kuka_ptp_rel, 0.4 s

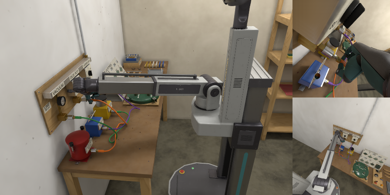R joints -19 99 290 -44 -112 98, 774 112 249, -4 -13 -99, -3 -99 13, 0, tips 17 36 104, 19 59 104, 7 33 70, -8 29 64, -17 31 56. Torso joints 699. Base. Camera 216 1264 925, 16 -86 -48, -99 -15 -6

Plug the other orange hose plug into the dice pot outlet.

PTP_REL {A1 0.11, A2 -0.04, A3 3.0, A4 0.00, A5 0.11, A6 -0.05}
